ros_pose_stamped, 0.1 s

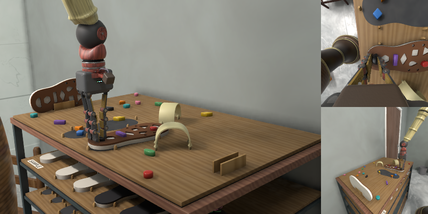R 507 79 55, 0 0 -100, 99 -11 0, 19. Base. Camera -96 -752 369, 70 67 -24, 69 -72 -3
pose: {position: {x: 0.5068, y: 0.0787, z: 0.0551}, orientation: {x: -0.745, y: -0.667, z: 0.001, w: 0.002}}
gripper: {position: 0.0187}
base: {forward: 0.0000, left: 0.0000, turn_left: 0.000}

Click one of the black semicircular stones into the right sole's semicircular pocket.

pose: {position: {x: 0.5062, y: 0.0790, z: 0.0572}, orientation: {x: -0.746, y: -0.666, z: 0.001, w: 0.000}}
gripper: {position: 0.0093}
